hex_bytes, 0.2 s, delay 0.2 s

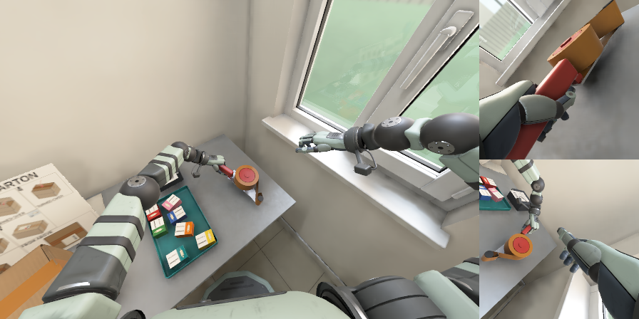R 223 374 331, -12 99 11, -72 -17 67, 0, tips 54 80 67, 19 68 88, 4 71 93, -11 66 88. L -83 638 473, 23 97 0, -92 22 -32, 0, tips 47 -51 88, 17 -30 91, 4 -20 66, -5 -15 62. Base. Head -7 49. Camera 674, 0 76 65, 100 0 0

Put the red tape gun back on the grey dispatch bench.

800800800800800800FFF80080080080080080080080080080080080080580280C800800800FFF800800800800800800800800800800800800800800800800800
